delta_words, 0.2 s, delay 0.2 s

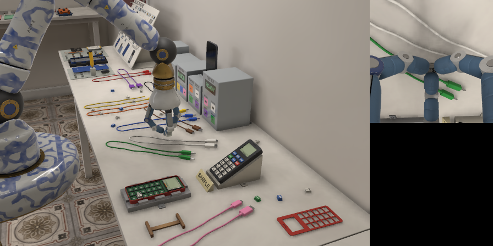R -57 527 981, 0 100 0, 98 0 -20, 8, tips 0 -12 132, 11 6 132, -11 6 133. Base. Camera 567, 0 45 89, 100 0 0

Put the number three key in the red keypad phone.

R left 9 up 10 near 99 tipnear 1 ccw 35 close 8t500511492i485492488m515491487 B500500500
